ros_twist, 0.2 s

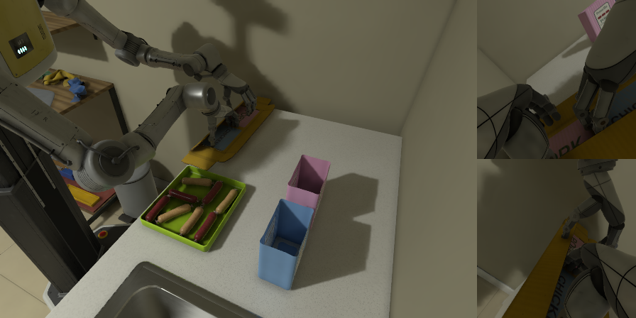R 573 102 9, 4 -3 -100, 54 84 0, 104, tips 8 -20 127, 23 123 128, 4 123 126, -11 123 126. L 649 206 41, 15 -9 -98, -84 51 -17, 65, tips 12 -10 134, 25 -91 135, 7 -91 135, -11 -92 131. Base. Camera 575 -757 607, 5 77 -64, 100 -8 -1

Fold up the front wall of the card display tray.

right_twist: {linear: {x: -0.006, y: 0.000, z: 0.004}, angular: {x: 0.00, y: 0.00, z: 0.00}}
right_gripper: {position: 0.104}
right_thumb: {thumb_x: 0.000, thumb_y: 0.000, thumb_z: 0.000}
right_index: {index_x: -0.002, index_y: 0.007, index_z: -0.002}
right_middle: {middle_x: 0.000, middle_y: 0.000, middle_z: 0.000}
right_ring: {ring_x: 0.000, ring_y: 0.000, ring_z: 0.000}
left_twist: {linear: {x: 0.011, y: -0.011, z: -0.028}, angular: {x: 0.00, y: 0.00, z: 0.00}}
left_gripper: {position: 0.052}
left_thumb: {thumb_x: 0.000, thumb_y: 0.000, thumb_z: 0.000}
left_index: {index_x: 0.000, index_y: 0.000, index_z: 0.000}
left_middle: {middle_x: 0.000, middle_y: 0.000, middle_z: 0.000}
left_ring: {ring_x: 0.000, ring_y: 0.000, ring_z: 0.000}
cmd_vel: {linear: {x: 0.000, y: 0.000}, angular: {z: 0.00}}
